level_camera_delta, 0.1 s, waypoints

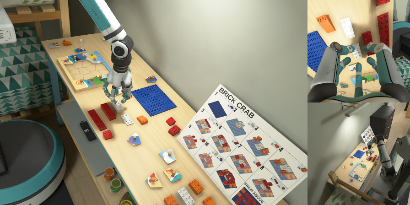R -45 699 783, -1 100 0, -80 -1 61, 46, tips 0 -31 147, 30 -10 147, 19 25 146, -18 25 146, -30 -10 147. Base. Camera 792, 11 67 74, 99 -16 0

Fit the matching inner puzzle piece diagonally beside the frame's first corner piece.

R561504429500506499501t500499500i500500500m500500500r500500500l500501500 B500500500
